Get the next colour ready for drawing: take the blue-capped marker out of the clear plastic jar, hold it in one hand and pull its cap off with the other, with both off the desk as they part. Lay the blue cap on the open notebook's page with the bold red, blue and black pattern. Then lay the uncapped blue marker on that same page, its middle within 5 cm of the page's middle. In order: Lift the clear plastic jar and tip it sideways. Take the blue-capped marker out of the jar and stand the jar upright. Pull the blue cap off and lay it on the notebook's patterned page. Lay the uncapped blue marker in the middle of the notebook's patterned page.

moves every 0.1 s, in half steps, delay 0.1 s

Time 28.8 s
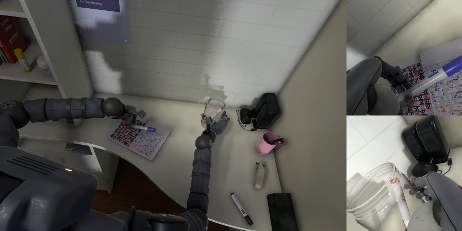C552 R573719423488534593599498513096t514486622i521605624m504600626r487599623l473596607e541718297 L473711395504599485480486403012t515466624i523439625m506439625r490458556l478459551e386656362

Rt501493496i500509494m500515494r500515494
Rr500509495
Ri500502499r500504498l500504497
R500498488t502500500
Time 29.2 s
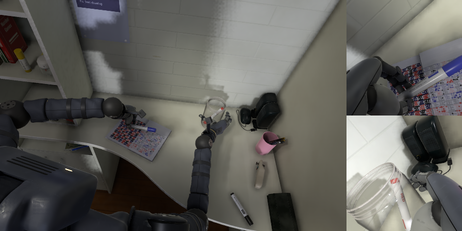C552 R573719423488534593599498513096t515477617i521615618m503616620r487616616l472613596e541718297 L473711395504599485480486403012t515466624i523440625m506439625r490458556l478459551e386656362

R501494472t501499500i500501500e514504471
R506490451t499499500e522504452
R508486436e523506436
R509484427e521504430
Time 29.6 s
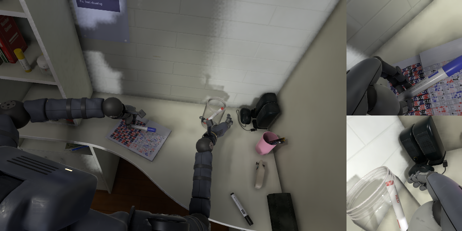C552 R573718416488535593599498513096t515477617i521616618m503617619r487617616l472614595e544719288 L473711395504599485480486403012t515466624i523439625m506439625r490458556l478459551e386656362

R509484427e521500430
R508486441e518498440
R507492457e511498457
R504494476e506498476
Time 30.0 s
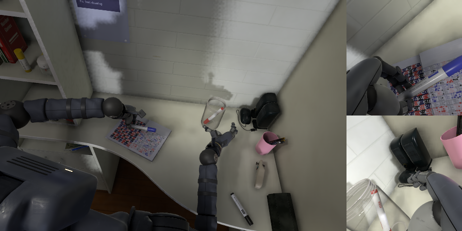C552 R575715403488535593599499513096t515477617i521616618m503617619r487617616l472614595e548719277 L473711395504599485480486403012t515466624i523439625m506439625r490458556l478459551e386656362

R501496491e502498489
Re499500497
hold
hold
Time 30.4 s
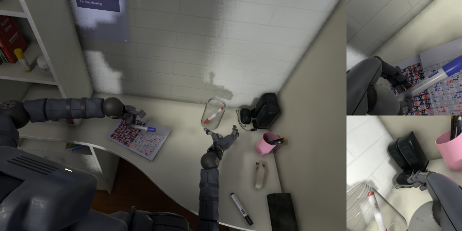C552 R576714399488534593599498513096t515477617i521616618m503617619r487617616l472614595e548718274 L473711395504599485480486403012t515466624i523439625m506439625r490458556l478459551e386656362

Ri500499500
Rt500503501i501497502m501498501r500492502l500499501
Rt500506504i502494505m502495503r500459501l501479510
Rt500509505i502489506m502492505r501433480l504444506
Rt500509504i502492504m502492504r502437457l507429477
Rt500506502m501494503r503466452l506450455
